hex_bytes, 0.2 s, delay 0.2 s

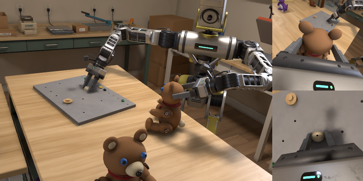R -208 593 1342, -39 84 -37, -66 2 75, 44. L 214 453 1052, -84 42 33, 37 0 93, 99. Base. Camera 625, 3 40 92, 100 -8 0

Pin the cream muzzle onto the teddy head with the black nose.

7F77FA7C280A7FA8067AF8008008008008008002F5800800800
